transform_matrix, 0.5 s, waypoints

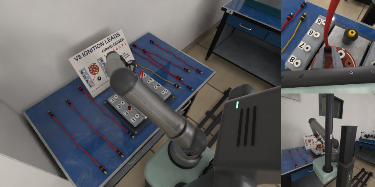R 483 -128 961, -55 -37 -75, -56 83 0, 15. Base. Camera 25 321 1768, 40 -40 -82, -70 -71 0
matrix: -0.621 -0.562 -0.547 0.483 -0.421 0.827 -0.372 -0.128 0.662 -0.001 -0.750 0.961; gripper: 0.015
base: 0.000 0.000 0.000

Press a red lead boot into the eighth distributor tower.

matrix: -0.616 -0.562 -0.551 0.482 -0.417 0.827 -0.377 -0.128 0.668 -0.003 -0.744 0.945; gripper: 0.000
